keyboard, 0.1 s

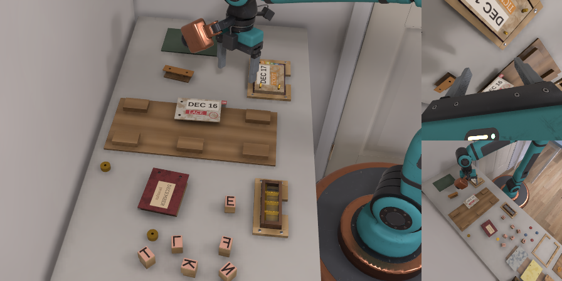R 85 832 1016, 0 99 -13, 74 -9 -66, 89. Camera 906, 2 73 68, 100 -2 0

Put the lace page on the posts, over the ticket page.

> a21 f2 s14 i2 e8 l1
